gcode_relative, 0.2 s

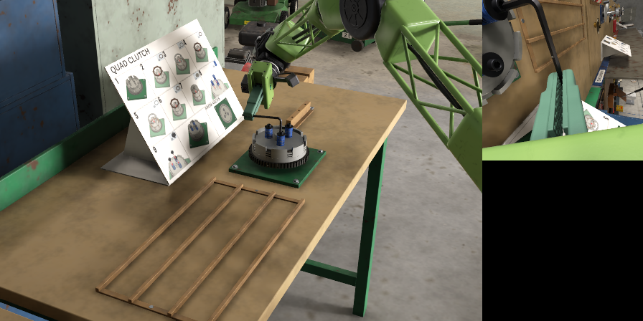R 944 80 127, -59 70 -40, -29 28 92, 4. Base. Camera -248 809 765, 76 -45 -47, -51 -86 1

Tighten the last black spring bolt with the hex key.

G91 G1 X-0.6 Y-0.1 Z4.3 A0.0 B0.0 C0.0 S0.0
